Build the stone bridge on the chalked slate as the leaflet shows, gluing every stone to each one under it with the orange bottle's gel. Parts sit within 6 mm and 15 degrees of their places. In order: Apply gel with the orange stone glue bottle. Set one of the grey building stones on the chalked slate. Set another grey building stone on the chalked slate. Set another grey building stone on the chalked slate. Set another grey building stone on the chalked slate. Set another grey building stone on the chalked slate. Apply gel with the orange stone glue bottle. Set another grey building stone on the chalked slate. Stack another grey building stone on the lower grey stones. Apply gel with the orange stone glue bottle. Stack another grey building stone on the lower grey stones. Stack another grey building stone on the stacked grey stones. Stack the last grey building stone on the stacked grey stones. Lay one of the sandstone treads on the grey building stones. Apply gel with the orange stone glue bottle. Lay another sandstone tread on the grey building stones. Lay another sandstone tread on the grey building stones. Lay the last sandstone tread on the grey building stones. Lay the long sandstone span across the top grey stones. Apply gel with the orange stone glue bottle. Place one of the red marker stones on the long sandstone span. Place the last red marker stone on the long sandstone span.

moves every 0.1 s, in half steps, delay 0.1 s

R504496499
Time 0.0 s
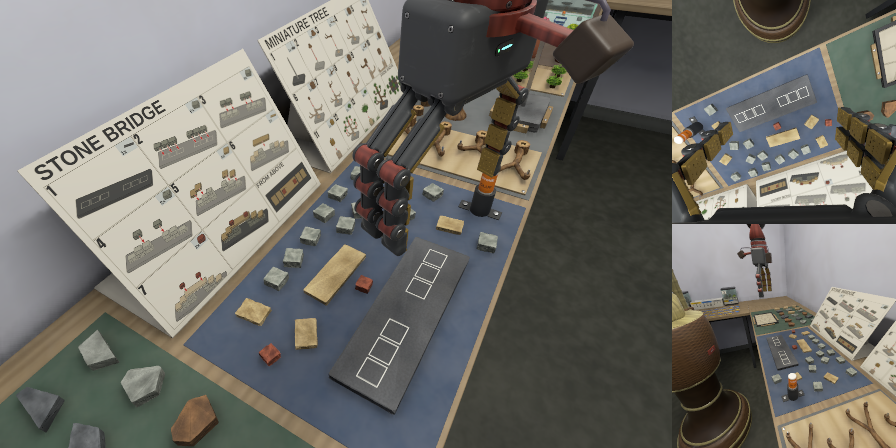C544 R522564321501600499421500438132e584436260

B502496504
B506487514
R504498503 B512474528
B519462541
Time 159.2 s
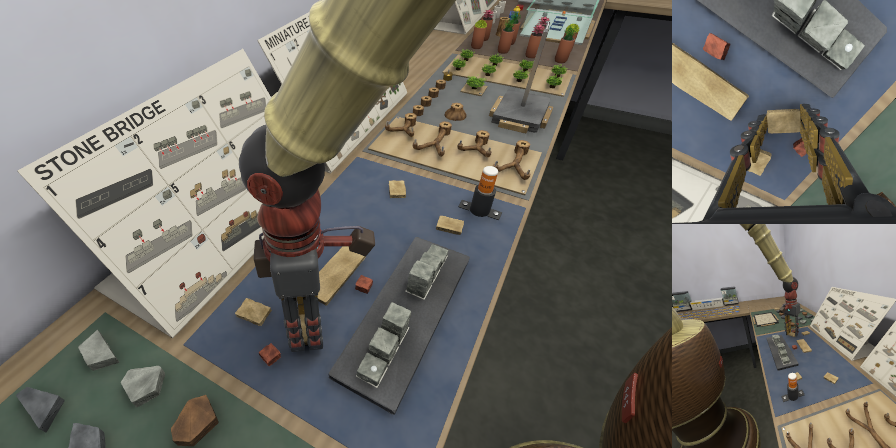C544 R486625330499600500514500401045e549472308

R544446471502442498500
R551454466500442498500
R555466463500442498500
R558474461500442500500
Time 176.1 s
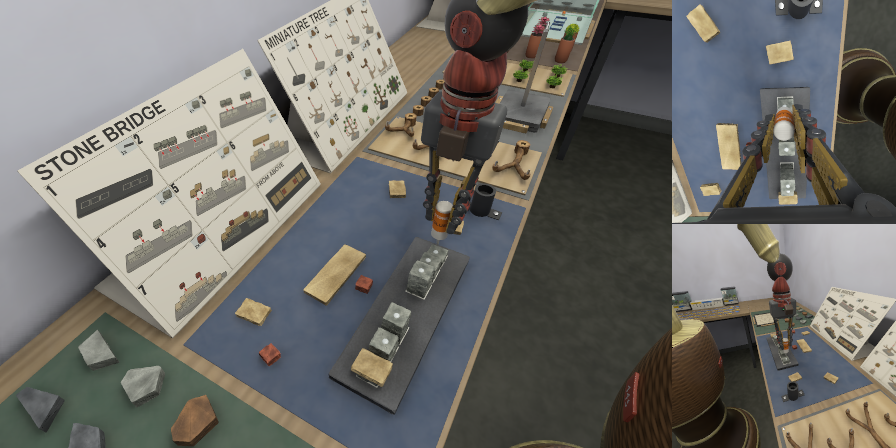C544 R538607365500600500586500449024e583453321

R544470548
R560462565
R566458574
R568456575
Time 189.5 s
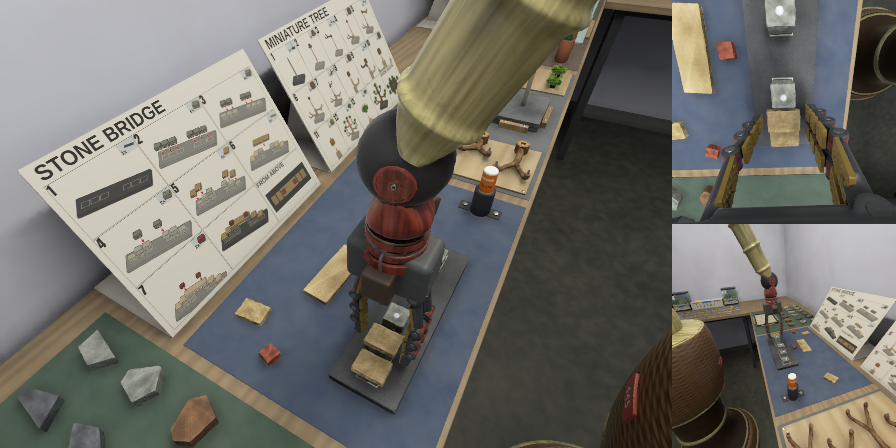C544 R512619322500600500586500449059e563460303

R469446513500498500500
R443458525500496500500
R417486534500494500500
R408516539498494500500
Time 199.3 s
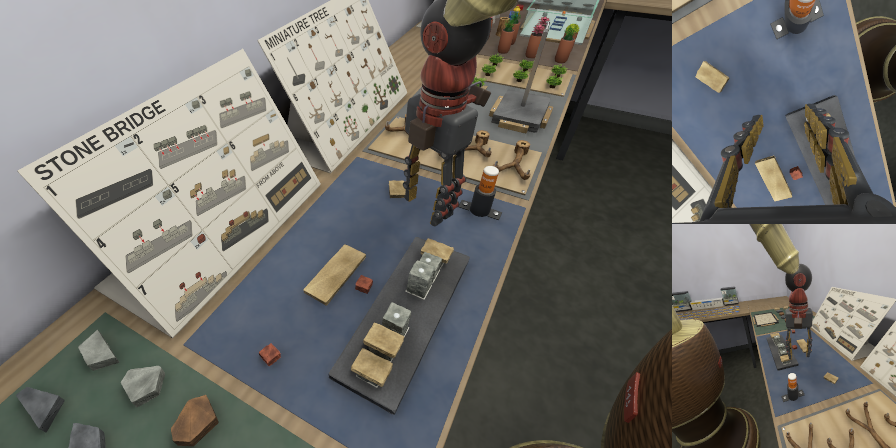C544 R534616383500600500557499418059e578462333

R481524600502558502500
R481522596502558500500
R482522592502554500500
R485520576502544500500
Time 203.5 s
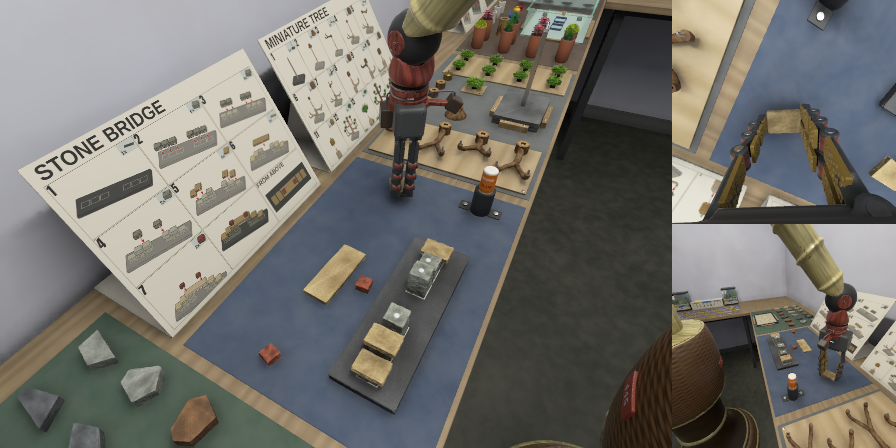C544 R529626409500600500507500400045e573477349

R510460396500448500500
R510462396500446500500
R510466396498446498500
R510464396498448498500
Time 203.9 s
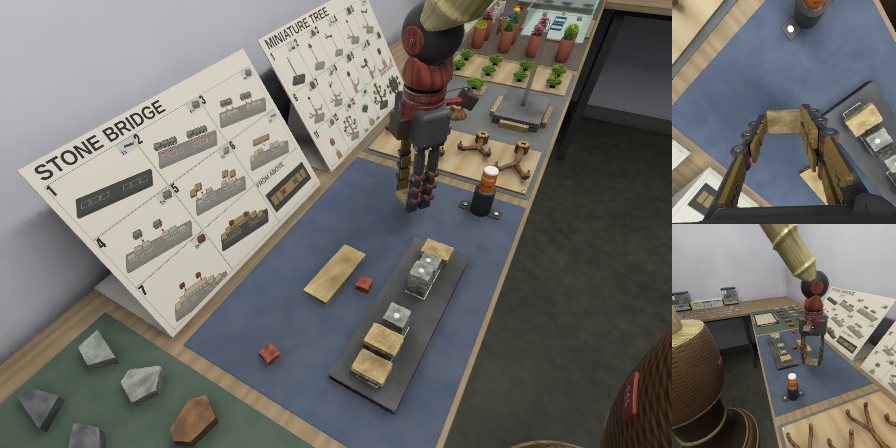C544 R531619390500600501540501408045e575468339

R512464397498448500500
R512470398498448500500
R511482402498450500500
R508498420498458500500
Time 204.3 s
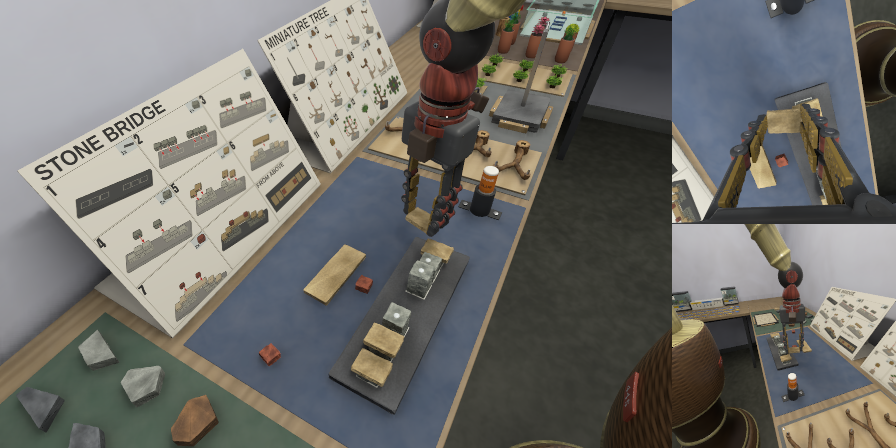C544 R533612366500600501574501433045e579456322

R505508446498470500500
R505510472498484500500
hold
R502498498
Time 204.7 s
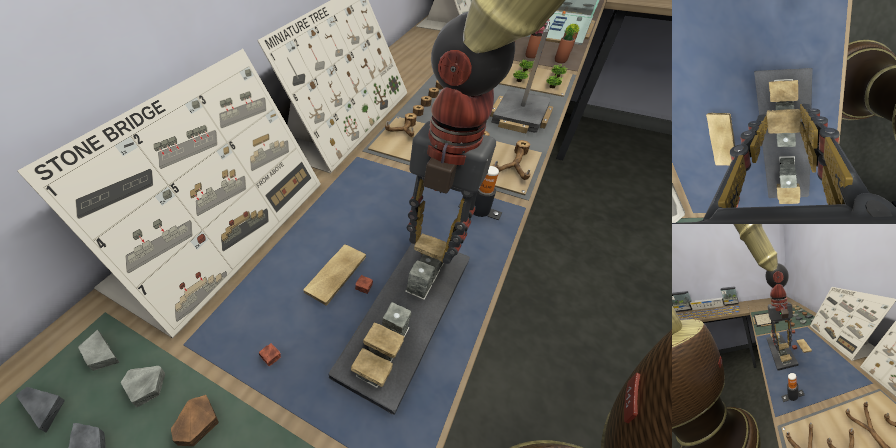C544 R534613357500600500585500448045e578456320

hold
R502496498
hold
hold
R504498501
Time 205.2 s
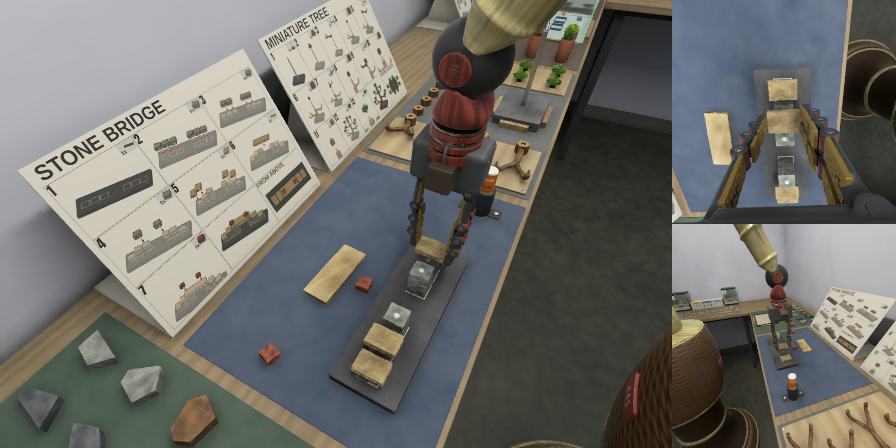C544 R534614356500600500585500448045e578456319

hold
hold
hold
R502508500
R502522500
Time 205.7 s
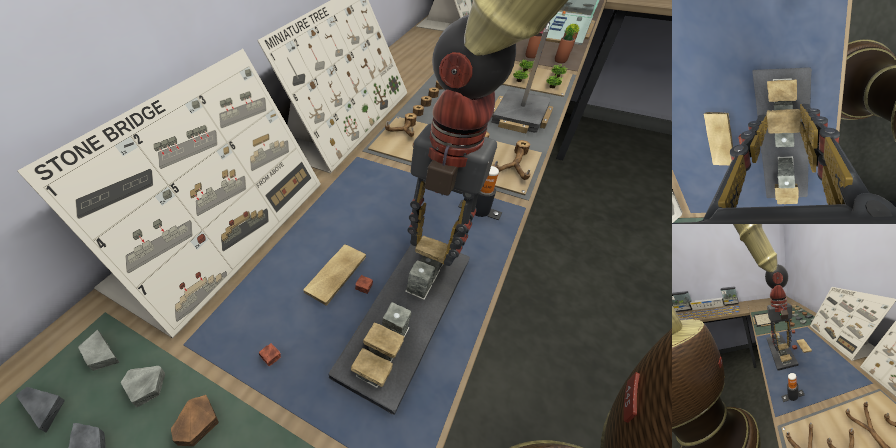C544 R534614356500600500585500448045e578456320

R502526500
R500520500
R502512498
R504510499
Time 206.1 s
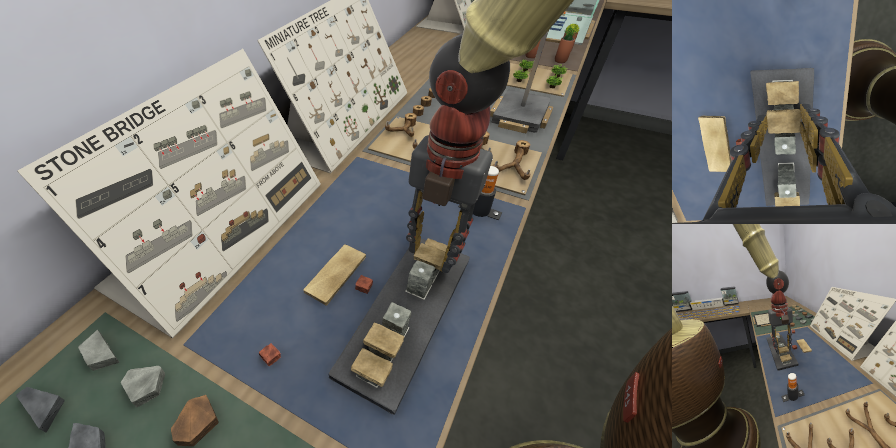C544 R534619356500600500585500448045e575460322

hold
hold
R502502500502498500512
hold
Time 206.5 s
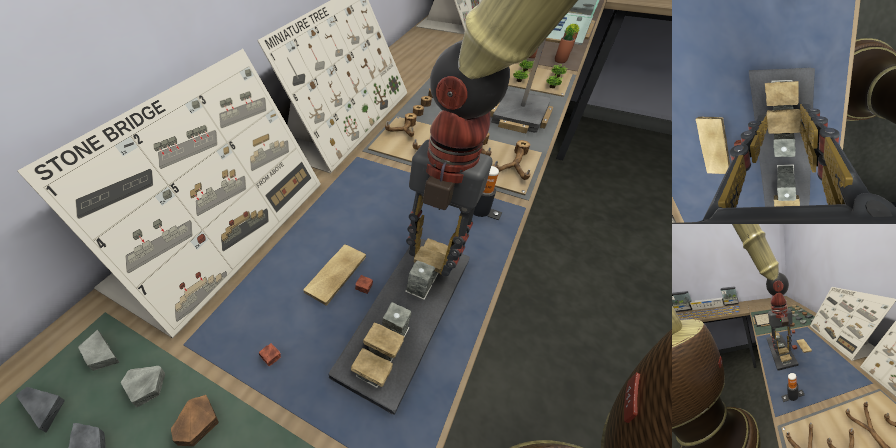C544 R534620356500600500585500448045e575460322

hold
hold
hold
R502494498
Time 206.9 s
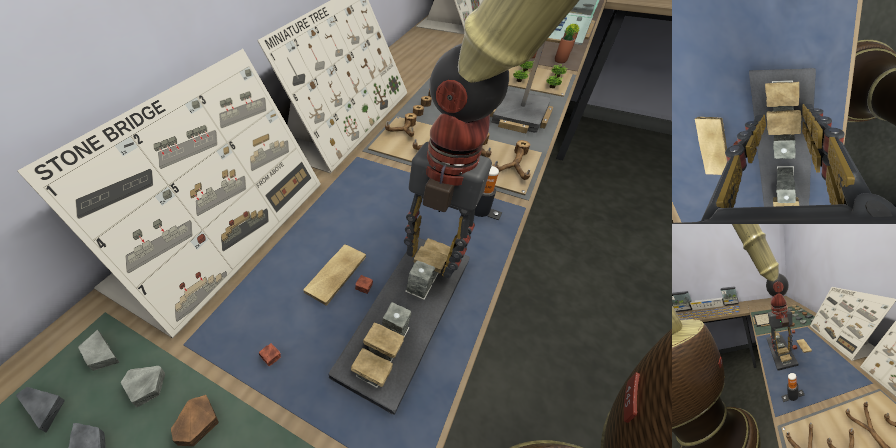C544 R534621357500600500586500448057e575460322

R502492498
R502476498
R498456500500502500500
R470444497
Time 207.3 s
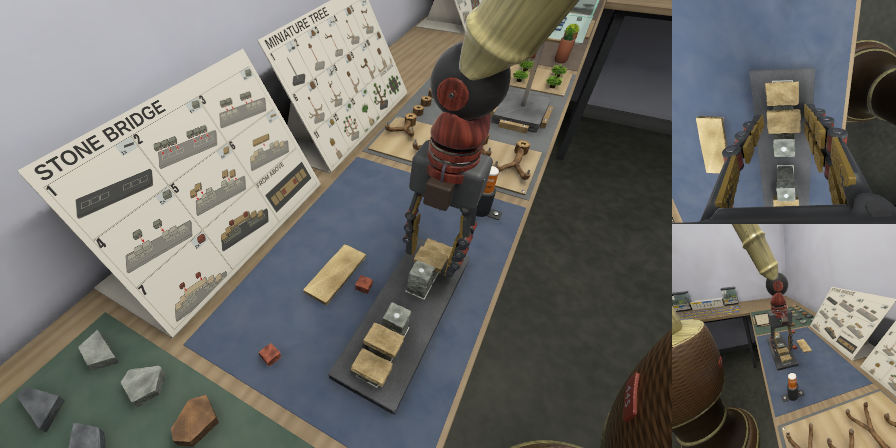C544 R534619356500600500586500448057e576459321

R440448494498502500500
R410474492498504500500
R396504492
R394528490500502500500
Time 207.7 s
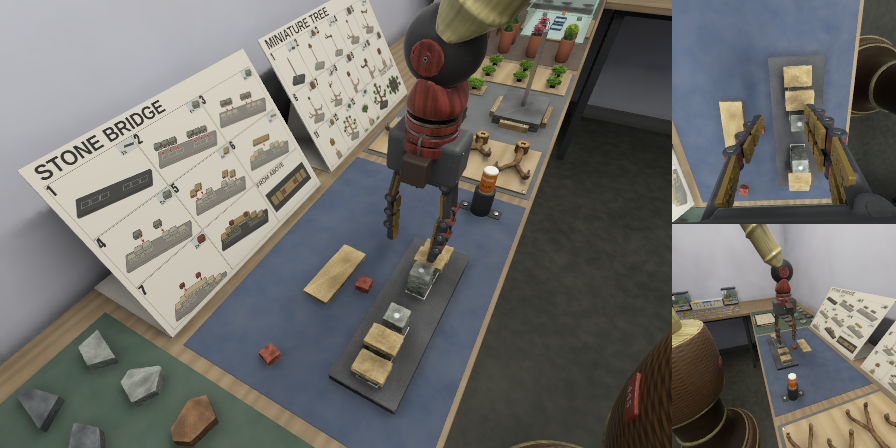C544 R523610356500600500585500447057e574457318

R400540491500504502500
R408548492500504502500
R418548494
R440540496500502502500
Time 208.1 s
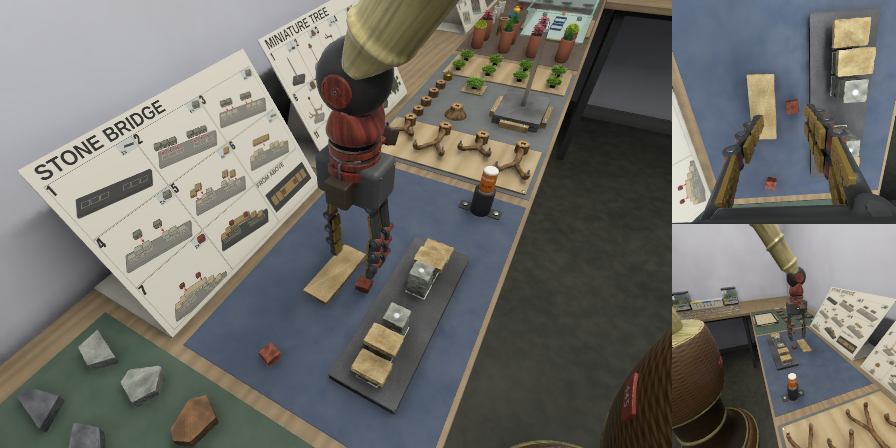C544 R499619354501600500583499444057e556471320

R464528496
R486512500
hold
hold
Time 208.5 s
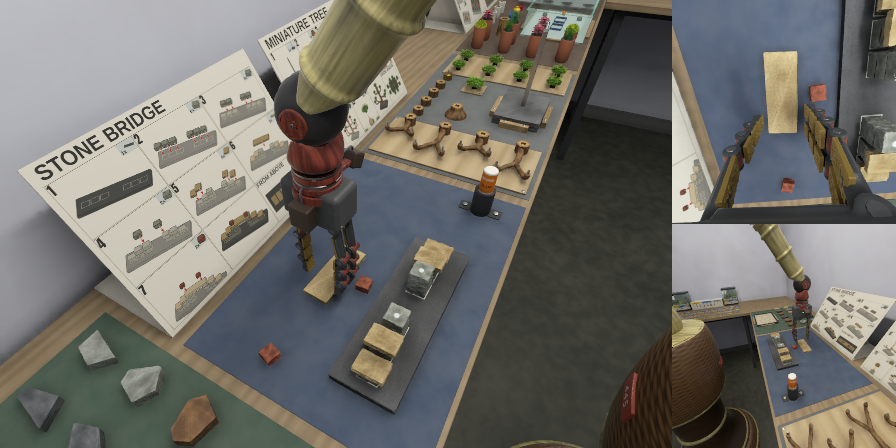C544 R492625353501600500583499444057e552475321

hold
hold
hold
hold
hold
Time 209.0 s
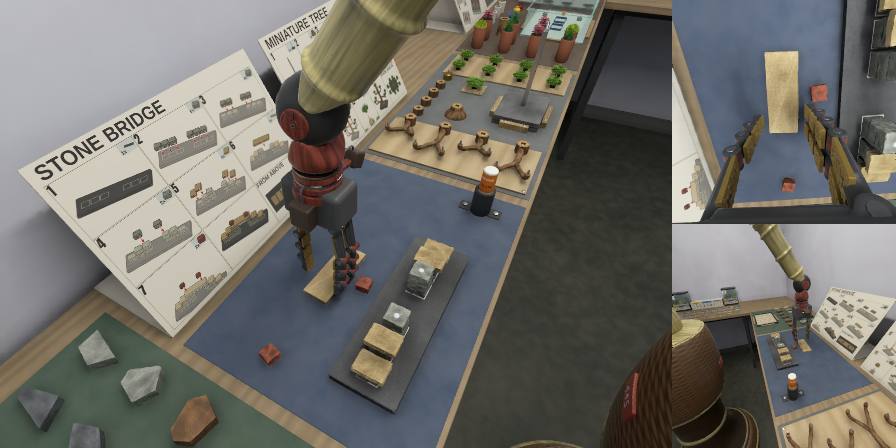C544 R492625353500600500583500444057e552475321

hold
R502498502500500500496
hold
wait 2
R504504499
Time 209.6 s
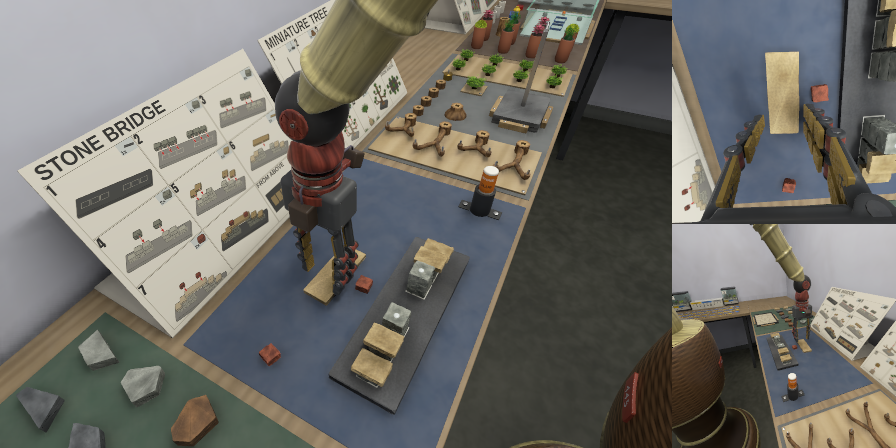C544 R491625354500600500583500444053e552475321

R504520501502502502500
R502530500
R502524500
R502512500500500500500
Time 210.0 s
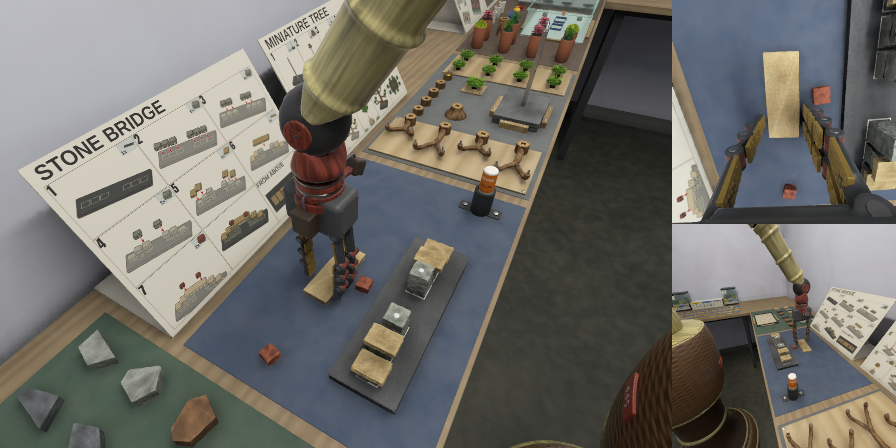C544 R492629354500600500582500443053e550477321

hold
hold
hold
hold
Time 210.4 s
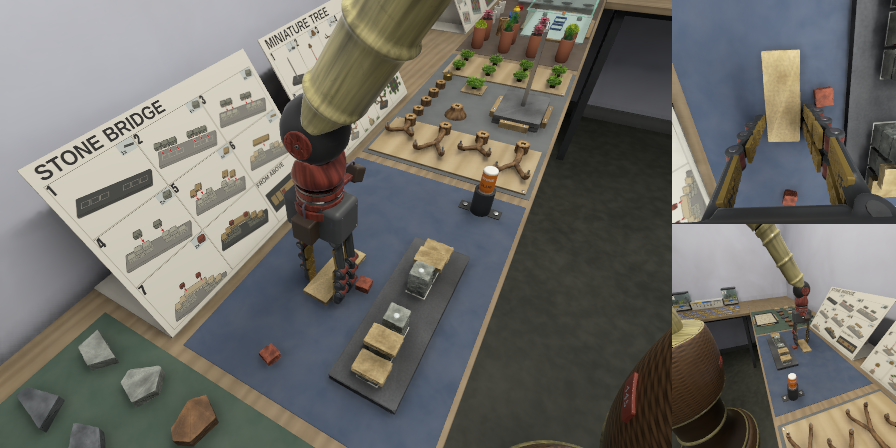C544 R492631354500600500582500443053e550479322

R502496500500500500486
hold
hold
hold
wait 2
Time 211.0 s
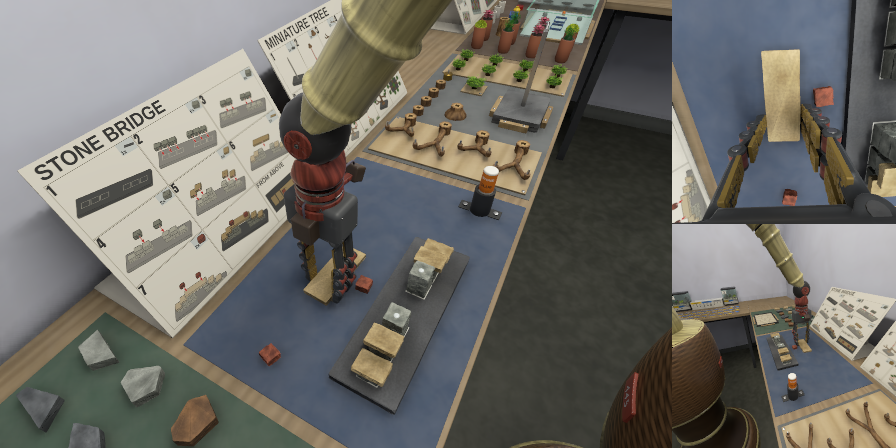C544 R492631354500600500582500443046e550479322

R502498500
hold
R502494500500500500493
R502482500500500500504
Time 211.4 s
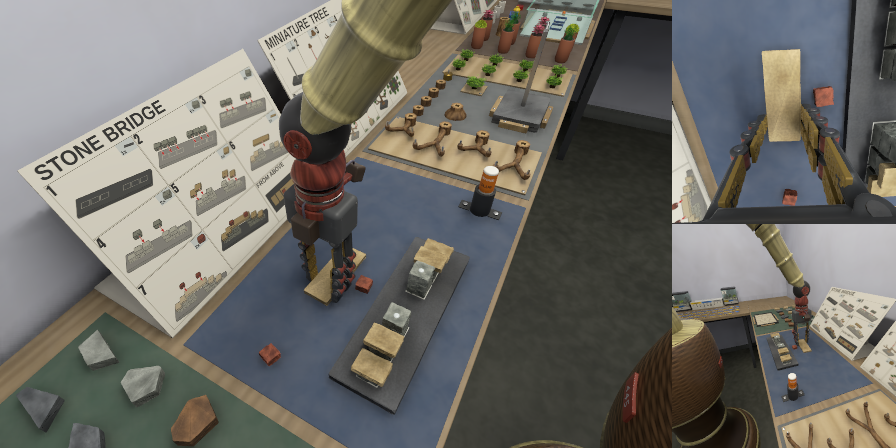C544 R492631354500600500582500443045e550479322

R506462499
R520440487500498502500
R537426476
R553424465500496500500
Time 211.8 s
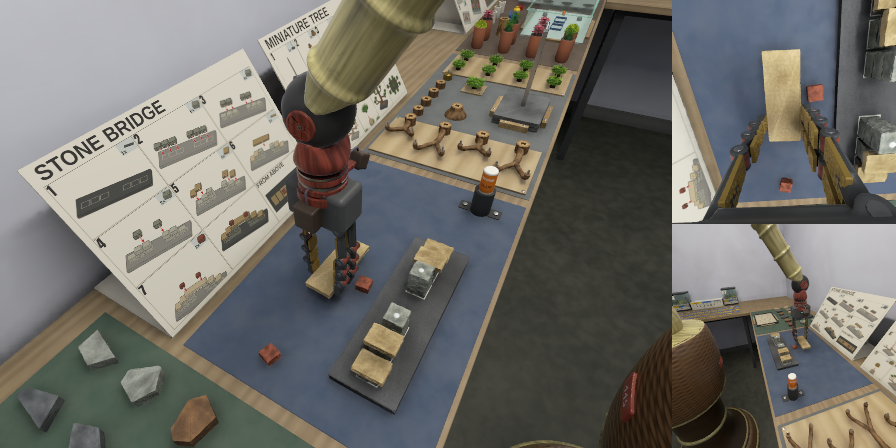C544 R494623352499600500583501444045e553473320

R560430458
R569452451498496498500
R574474446498496498500
R576490446498496498500
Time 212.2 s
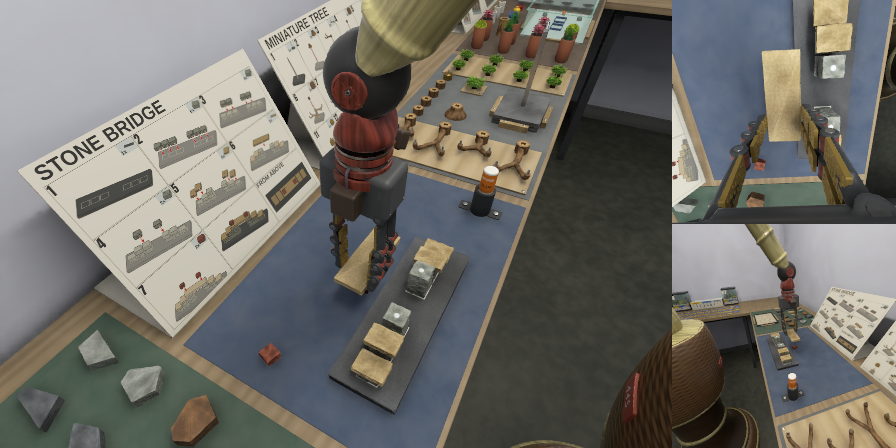C544 R507611343499600500584501446045e565460312

R567494453500496498500
R553498467
R532502479
R514502492498498500500
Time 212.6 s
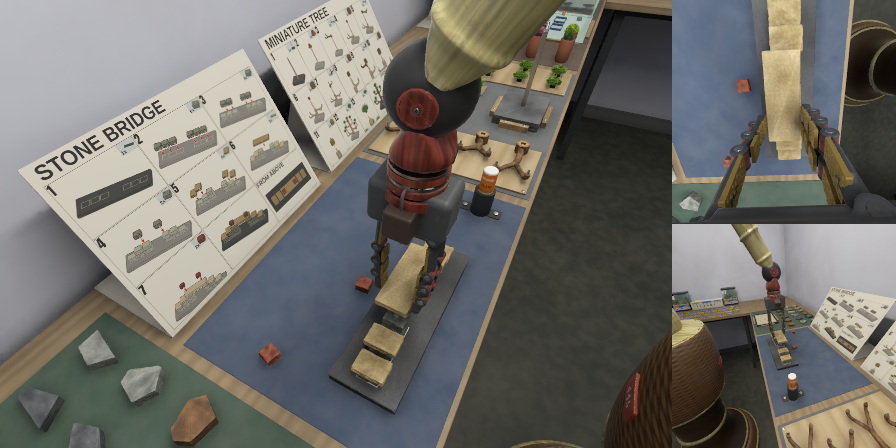C544 R519611333500600501585501448045e572454307

hold
R504496501
hold
R504496501
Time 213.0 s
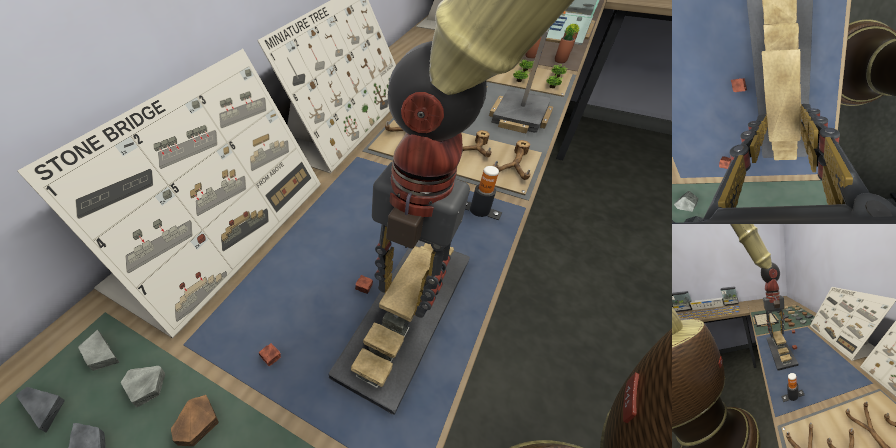C544 R520611333500600500586500448045e573454307

R500506500
R498516500
R500520500
R502516500
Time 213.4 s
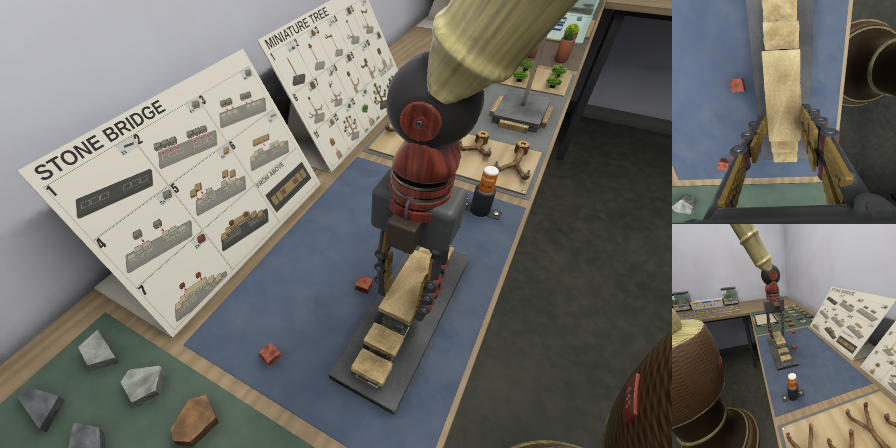C544 R519614333500600500586500448045e571455307

R504510501
R502504500
R502502500
hold
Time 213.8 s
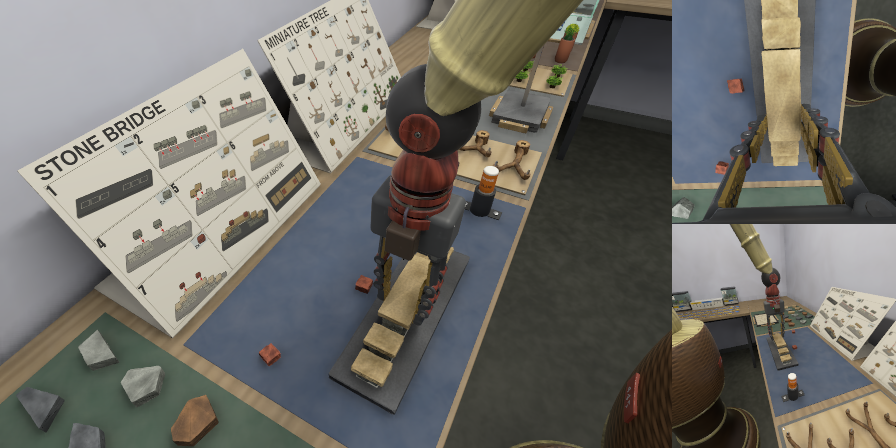C544 R519616333500600500586500448045e570457308

hold
R502496500
hold
hold
hold
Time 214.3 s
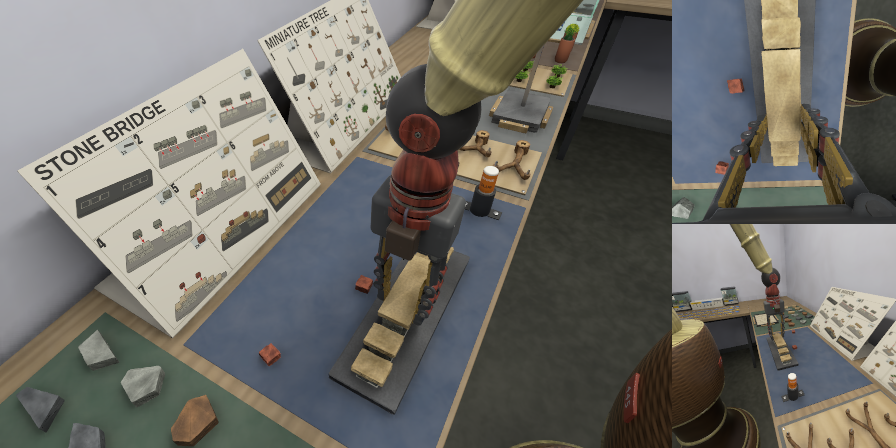C544 R519616333500600500586500448045e570457308

hold
hold
hold
hold
R504496501500500500512
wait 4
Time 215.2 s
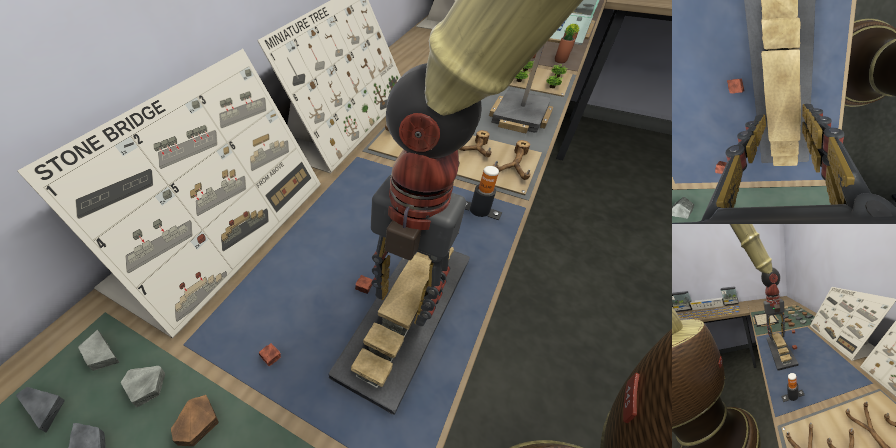C544 R519615333500600500586500448056e570457308

R502498500
R504494503
R508484510
R518470523
R538462549
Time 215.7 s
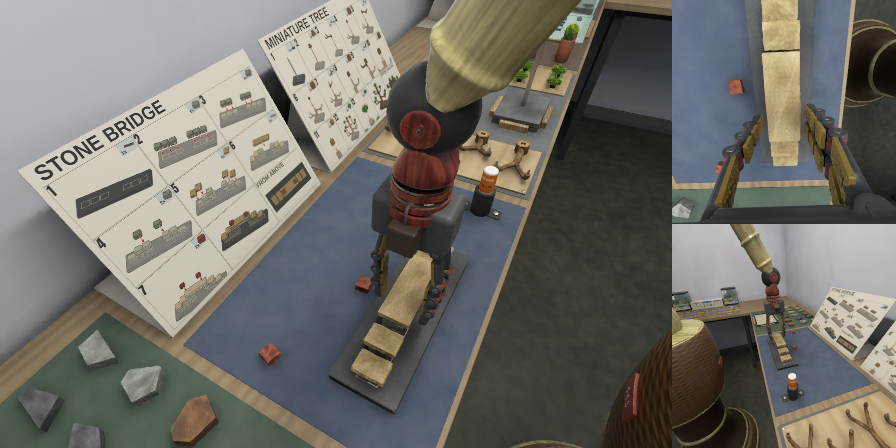C544 R520614334500600500586500448057e572455308

R558460575
R568466589
R569470591
R570472589
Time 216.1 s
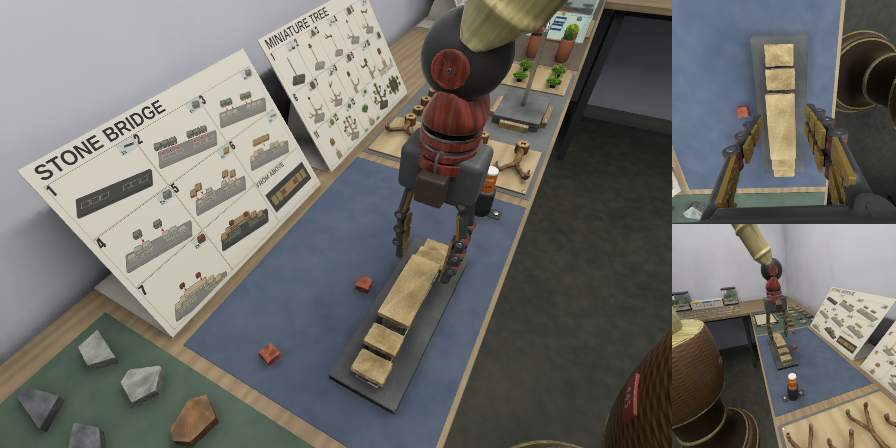C544 R531607349499600499586500448057e582451314

R568470589
R567470591
R569472591
R569472591
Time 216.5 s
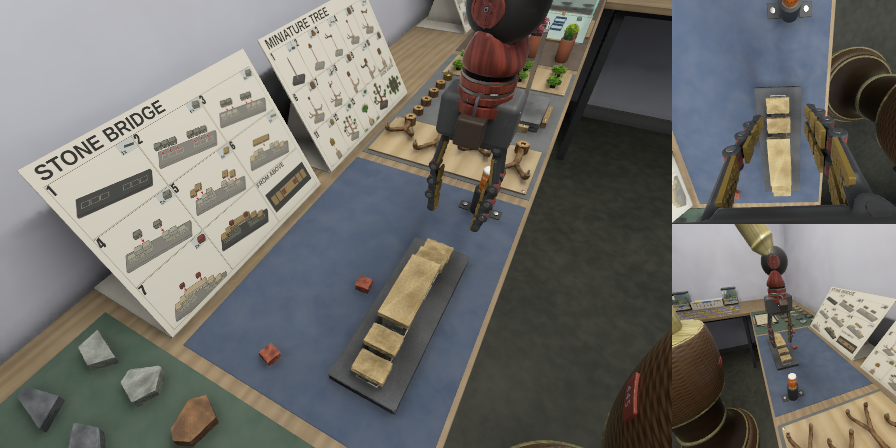C544 R543602365499600499586500448057e589449319

R567472591
R567470591
R566480585
R558506575
